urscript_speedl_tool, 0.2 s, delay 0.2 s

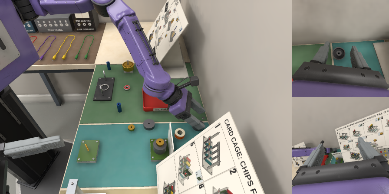R -133 271 103, 95 8 29, 26 26 -93, 94. L 181 527 405, 74 64 -18, -24 0 -97, 60. Base. Camera 1380, -1 72 69, 100 2 0

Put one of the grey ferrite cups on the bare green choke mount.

speedl(in_tool([0.000, 0.000, 0.000, 0.00, 0.00, 0.00]), a=5) # right
rq_move(0) # right
speedl(in_tool([-0.044, 0.004, 0.045, 0.00, 0.00, 0.00]), a=5) # left
rq_move(92) # left
set_base([0.000, 0.000, 0.00])
